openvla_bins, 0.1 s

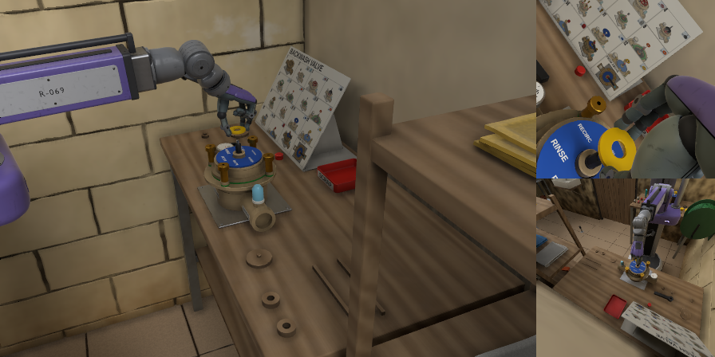R -77 -128 1223, 5 87 48, 73 -36 59, 37, tips 15 19 122, 24 71 123, 6 70 123, -8 28 65, -17 30 57. Base. Camera 694, -4 -87 -49

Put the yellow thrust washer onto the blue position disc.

128 134 132 128 128 128 60 128 128 128 128 128 128 128 128 128 128 128 128 128 128 128 128 128 128
